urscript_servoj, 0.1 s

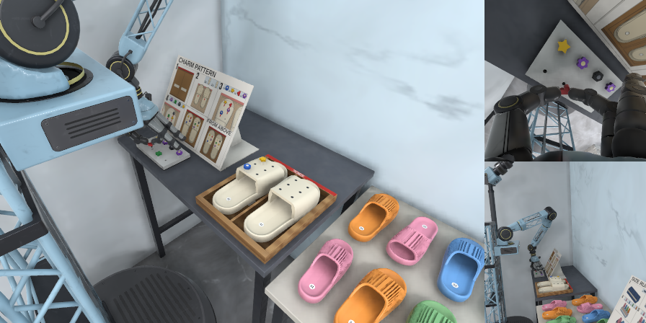R joints -13 66 37 136 69 -44 19, 328 271 825, 8 -10 -99, 61 -78 13, 11, tips 0 -19 157, 30 112 167, 0 15 160, -30 115 165. Torso joints 670. Camera -1 -584 1399, 53 59 -61, 75 -67 1
servoj([-0.2281, 1.1581, 0.6419, 2.3779, 1.2009, -0.7720, 0.3312])
rq_move(236)
set_thumb([0.000, -0.019, 0.157])
set_index([0.030, 0.112, 0.167])
set_middle([0.000, 0.015, 0.160])
set_ring([-0.030, 0.115, 0.165])
set_torso([0.670])

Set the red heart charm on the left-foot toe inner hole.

servoj([-0.1821, 1.1133, 0.6615, 2.4087, 1.2545, -0.7617, 0.3822])
rq_move(255)
set_thumb([0.000, -0.018, 0.157])
set_index([0.030, 0.114, 0.166])
set_middle([0.000, 0.011, 0.158])
set_ring([-0.030, 0.109, 0.169])
